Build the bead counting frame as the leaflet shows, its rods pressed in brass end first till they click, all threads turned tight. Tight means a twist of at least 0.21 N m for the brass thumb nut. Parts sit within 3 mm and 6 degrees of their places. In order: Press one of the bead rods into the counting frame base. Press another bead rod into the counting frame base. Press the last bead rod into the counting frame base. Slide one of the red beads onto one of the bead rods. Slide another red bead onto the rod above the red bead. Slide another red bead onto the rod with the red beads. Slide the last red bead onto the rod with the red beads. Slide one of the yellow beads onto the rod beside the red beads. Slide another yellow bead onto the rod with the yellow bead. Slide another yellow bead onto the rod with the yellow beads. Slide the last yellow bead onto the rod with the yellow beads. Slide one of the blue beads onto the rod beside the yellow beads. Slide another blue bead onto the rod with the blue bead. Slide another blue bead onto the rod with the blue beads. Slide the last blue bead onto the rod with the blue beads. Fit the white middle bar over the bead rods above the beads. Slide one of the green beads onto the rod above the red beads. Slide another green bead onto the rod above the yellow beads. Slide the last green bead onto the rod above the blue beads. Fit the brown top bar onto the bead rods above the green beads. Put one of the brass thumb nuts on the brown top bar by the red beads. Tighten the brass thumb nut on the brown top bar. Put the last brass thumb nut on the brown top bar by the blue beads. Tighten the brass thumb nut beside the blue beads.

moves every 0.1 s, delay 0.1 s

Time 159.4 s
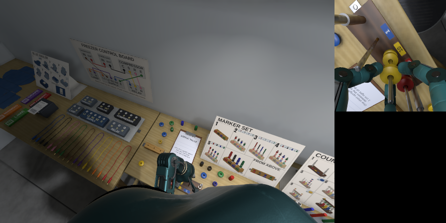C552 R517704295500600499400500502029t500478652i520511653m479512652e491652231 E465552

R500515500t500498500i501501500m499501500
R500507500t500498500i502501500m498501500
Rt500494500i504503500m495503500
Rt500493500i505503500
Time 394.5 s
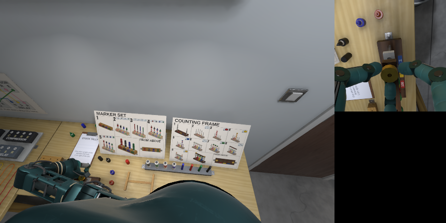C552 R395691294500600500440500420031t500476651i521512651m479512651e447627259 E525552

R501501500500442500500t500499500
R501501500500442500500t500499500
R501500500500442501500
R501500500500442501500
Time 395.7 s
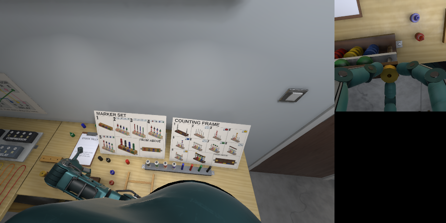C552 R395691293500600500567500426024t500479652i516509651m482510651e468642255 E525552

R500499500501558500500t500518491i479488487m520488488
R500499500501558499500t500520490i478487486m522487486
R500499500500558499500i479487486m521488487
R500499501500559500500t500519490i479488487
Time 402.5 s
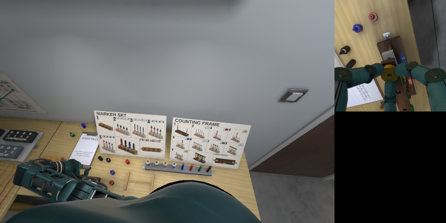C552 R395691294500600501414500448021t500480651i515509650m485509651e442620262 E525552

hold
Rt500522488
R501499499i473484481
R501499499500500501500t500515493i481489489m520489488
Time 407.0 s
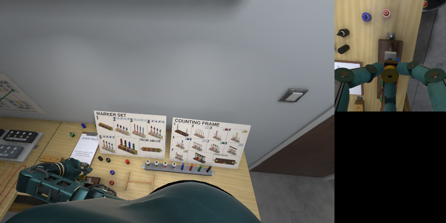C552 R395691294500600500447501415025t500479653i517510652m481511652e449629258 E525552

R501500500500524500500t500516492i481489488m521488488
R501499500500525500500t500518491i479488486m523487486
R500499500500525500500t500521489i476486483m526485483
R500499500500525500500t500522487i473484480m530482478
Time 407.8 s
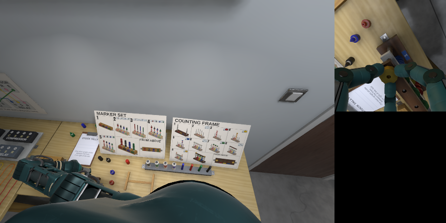C552 R396692293500600501405501468019t500480651i514508650m484509651e438613265 E525552

Rt500527484i472484479m531482476
hold
R503499501t500518491i481489488m521487487
Rt500504499i495497498m506497498
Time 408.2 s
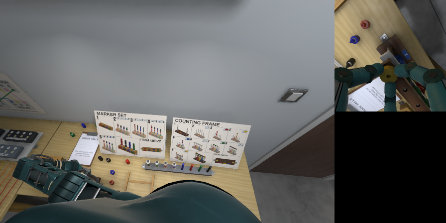C552 R395692293500600500405500468019t500480651i514508650m484509651e438613265 E525552

Rt500499500i501500500m499500500
Rt500499500i501501500
Rt500498499i501501499m499500499
Rt500498499i501501499m499500499
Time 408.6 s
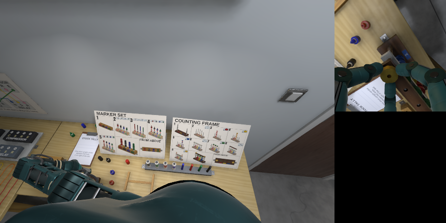C552 R395691293500600501405500469025t500478652i517510651m481511652e437613265 E525552

R501500501t500494500i506503500m495503499
Rt500495501i508505501m494504500
Rt500496501
Ri504502501
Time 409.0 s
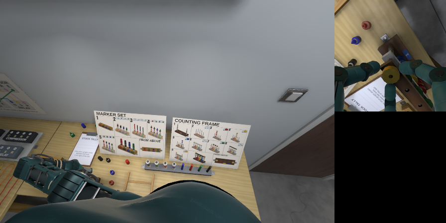C552 R396691294501600500405501469037t500473652i523513651m476514652e437613265 E525552

Rm499500501
R499498499t500495501i504502501m496502501
R498492500500499501500t500490500i508505500m492505500
R497486500500498501500t500491500
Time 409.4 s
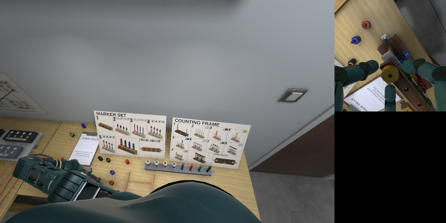C552 R395690293500600500405500469048t500467653i528516652m472516653e438614265 E525552

R492481500500493500500i505503500m495503500
R484477497500487499500
R475471490500479499500
R469469483500474500500
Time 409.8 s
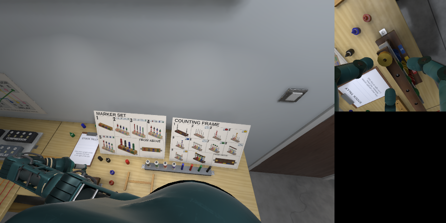C552 R388680292500600500413500451059t500462652i533519652m467519653e434611262 E525552

R470472482500476501500
R475477485500480501500
R483484491500486501500
R491491495501492501500
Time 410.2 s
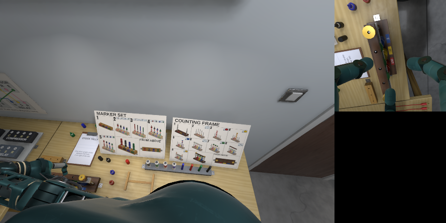C552 R378670286500600500430500428059t500462652i533519652m467519653e431606259 E525552

R497497498500496500500
R499500499500499500500
hold
R500500500
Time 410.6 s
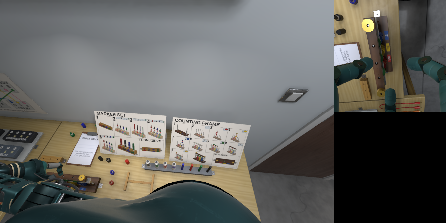C552 R377669285499600500434500425059t500462652i533519652m467519653e429604257 E525552

hold
hold
hold
hold
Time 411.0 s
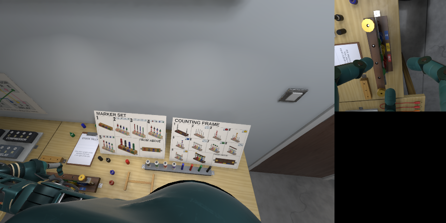C552 R377669285499600501434500425059t500462652i533519652m467519653e429605257 E525552

hold
hold
hold
hold
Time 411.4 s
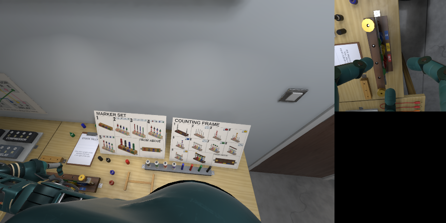C552 R377669285499600501434500425059t500462652i533519652m467519653e429605257 E525552

done
